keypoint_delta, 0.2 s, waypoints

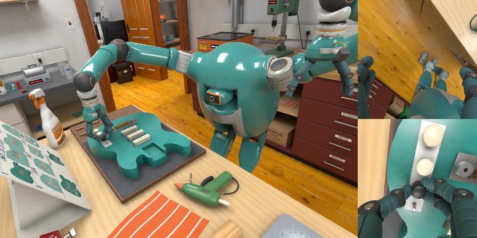R -361 455 742, 0 100 0, 59 0 81, 11, tips 0 -15 144, 12 13 146, -12 13 146. L 361 263 571, 0 100 0, -99 0 13, 126, tips 0 75 145, 12 -74 147, -12 -74 147. Base. Camera 1397, -5 48 88, 99 11 0

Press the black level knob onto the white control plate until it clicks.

R500506500506499509494499491t500517493i500486495m500486495 L499500499 B500500500
